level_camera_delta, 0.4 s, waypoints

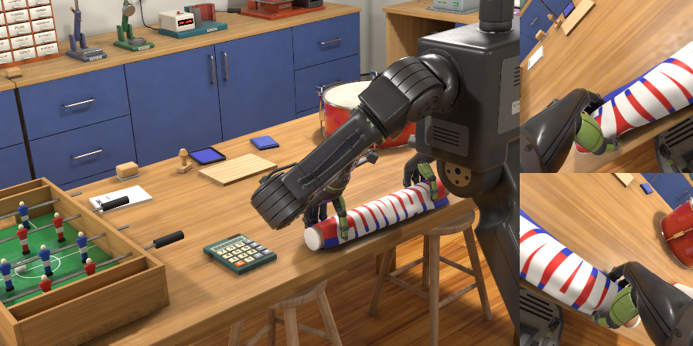R 376 824 1748, 14 97 -21, -57 25 79, 62, tips 17 9 124, 21 77 126, 4 94 125, -13 78 122, -27 78 109. L 125 824 1571, 13 97 -21, 56 -25 -79, 53, tips 17 -9 124, 22 -77 125, 4 -78 125, -13 -79 122, -27 -78 109. Base. Camera 851, -2 39 92, 100 6 0

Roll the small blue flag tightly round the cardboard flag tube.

R500500500500501500503t498494500i500515499m500496500r500515499l499511500 L500500500500500500485t499487499i500506499m500503499r500501500l500502500 B500500500
